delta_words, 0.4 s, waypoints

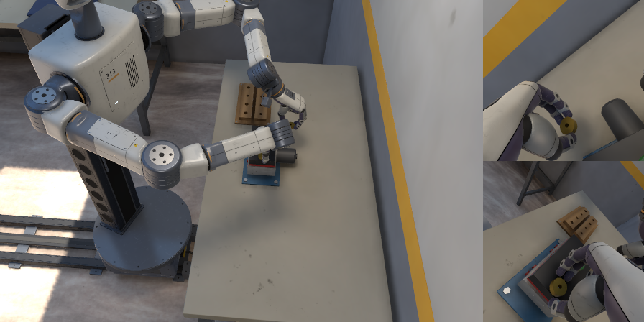R 70 1035 879, 0 100 0, -19 0 98, 34, tips 15 22 124, 23 71 125, 6 71 125, -10 40 66, -21 39 60. L 169 1033 1009, 1 100 -1, -100 1 8, 19, tips 15 -28 124, 24 -63 125, 6 -61 125, -10 -41 57, -21 -41 52. Base. Camera 1144, 0 77 63, 100 0 0

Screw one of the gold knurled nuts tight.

R right 0 tipaway 0 open 1t500500499i500500500m500501499r500500499l500500500 L left 78 up 32 away 1 tipaway 1 ccw 18 close 15t501488497i499506498m500506497r499499499l500499499 B500500500
